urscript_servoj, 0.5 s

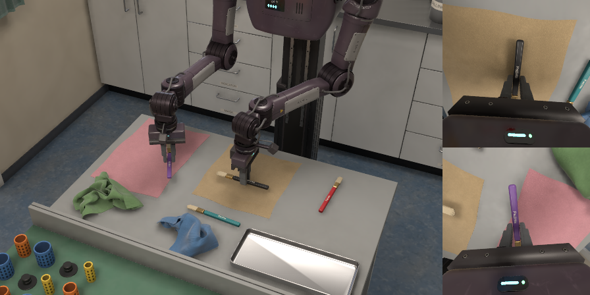R joints 6 -1 7 90 -16 -95 -19, 480 -249 907, 0 0 -100, 47 -88 0, 15. L joints 9 -7 -34 78 22 -89 102, 441 -3 873, 0 0 -100, 100 -1 0, 15. Torso joints 900. Base. Camera 1699 501 2069, -71 -33 -62, -41 91 -1
servoj([0.0983, -0.0122, 0.1249, 1.5680, -0.2734, -1.6660, -0.3390]) # right
rq_move(221) # right
servoj([0.1546, -0.1181, -0.5992, 1.3595, 0.3835, -1.5507, 1.7841]) # left
rq_move(221) # left
set_torso([0.900])
set_base([0.000, 0.000, 0.0000])

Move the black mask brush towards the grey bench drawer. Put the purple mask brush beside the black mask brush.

servoj([0.0945, -0.0148, 0.1335, 1.5727, -0.2847, -1.6681, -0.3566]) # right
rq_move(230) # right
servoj([0.1531, -0.1326, -0.5851, 1.3061, 0.3800, -1.5023, 1.7814]) # left
rq_move(229) # left
set_base([0.000, 0.000, -0.0002])
